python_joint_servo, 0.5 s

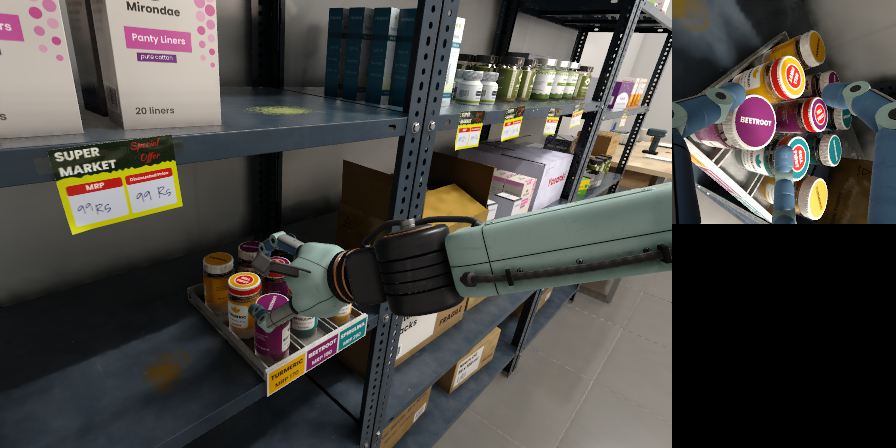R joints -32 -14 118 -81 22 145, 516 192 989, 85 15 -51, 40 -81 43, 68, tips 0 -42 146, 36 21 146, -36 21 146. Torso joints 19. Base. Camera 104 416 1295, 72 -57 -40, -59 -80 8
arm.servo_j([-0.563, -0.249, 2.066, -1.413, 0.391, 2.524])
arm.gripper.move(0.068)
arm.move_thumb(0.000, -0.042, 0.146)
arm.move_index(0.036, 0.021, 0.146)
arm.move_middle(-0.036, 0.021, 0.146)
torso.move(0.019)
base.move(0.000, 0.000, 0.000)

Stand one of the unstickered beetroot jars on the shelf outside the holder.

arm.servo_j([-0.552, -0.228, 2.088, -1.521, 0.369, 2.633])
arm.gripper.move(0.069)
arm.move_thumb(0.000, -0.043, 0.146)
arm.move_index(0.036, 0.021, 0.147)
arm.move_middle(-0.037, 0.021, 0.147)
